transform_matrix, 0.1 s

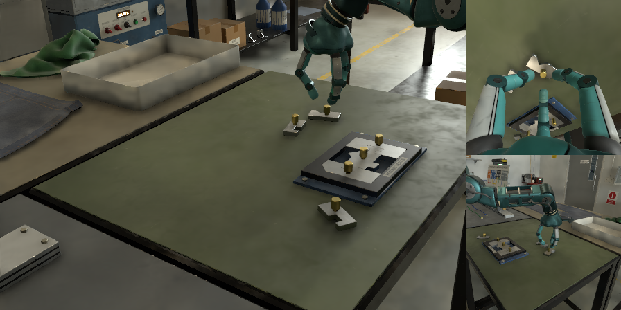R 520 -233 919, 0 0 -100, -97 -26 0, 36, tips 0 -26 152, 23 13 152, -23 13 152. Base. Camera 51 786 1336, 52 -73 -44, -83 -55 -5
matrix: 0.262 -0.965 -0.004 0.520 -0.965 -0.262 0.000 -0.233 -0.001 0.004 -1.000 0.919; gripper: 0.036; thumb: 0.000 -0.026 0.152; index: 0.023 0.013 0.152; middle: -0.023 0.013 0.152
base: 0.000 0.000 0.000

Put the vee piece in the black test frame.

matrix: 0.261 -0.965 -0.003 0.520 -0.965 -0.261 0.000 -0.233 0.000 0.003 -1.000 0.917; gripper: 0.034; thumb: 0.000 -0.024 0.152; index: 0.021 0.012 0.152; middle: -0.021 0.012 0.152
